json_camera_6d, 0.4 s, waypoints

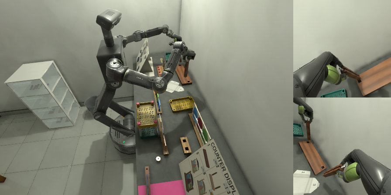R 319 -286 1146, 16 59 79, 79 -56 26, 6, tips 16 32 124, 16 62 125, 7 45 62, -10 43 56, -22 42 51. L 329 -522 1490, 25 80 55, -97 23 10, 7, tips 15 -32 124, 15 -62 126, 6 -45 62, -10 -43 56, -22 -42 51. Base. Camera 925, -8 -72 -69
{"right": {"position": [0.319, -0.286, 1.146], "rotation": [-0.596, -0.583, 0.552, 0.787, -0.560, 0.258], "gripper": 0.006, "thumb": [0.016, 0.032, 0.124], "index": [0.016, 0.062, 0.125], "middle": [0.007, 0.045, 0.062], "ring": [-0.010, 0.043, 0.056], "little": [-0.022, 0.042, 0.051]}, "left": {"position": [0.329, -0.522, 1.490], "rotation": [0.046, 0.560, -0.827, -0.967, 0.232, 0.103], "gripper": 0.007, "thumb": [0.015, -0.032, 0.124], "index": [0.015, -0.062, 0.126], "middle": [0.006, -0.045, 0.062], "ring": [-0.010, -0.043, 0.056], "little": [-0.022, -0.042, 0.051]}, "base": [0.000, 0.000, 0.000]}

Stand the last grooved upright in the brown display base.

{"right": {"position": [0.362, -0.282, 1.235], "rotation": [-0.169, -0.785, 0.596, 0.957, -0.275, -0.091], "gripper": 0.000, "thumb": [0.017, 0.043, 0.121], "index": [0.018, 0.051, 0.122], "middle": [0.006, 0.045, 0.063], "ring": [-0.010, 0.042, 0.056], "little": [-0.022, 0.042, 0.051]}, "left": {"position": [0.329, -0.522, 1.490], "rotation": [0.046, 0.560, -0.827, -0.967, 0.232, 0.104], "gripper": 0.000, "thumb": [0.017, -0.044, 0.121], "index": [0.017, -0.050, 0.122], "middle": [0.006, -0.045, 0.062], "ring": [-0.010, -0.043, 0.056], "little": [-0.021, -0.042, 0.051]}, "base": [0.000, 0.000, 0.000]}
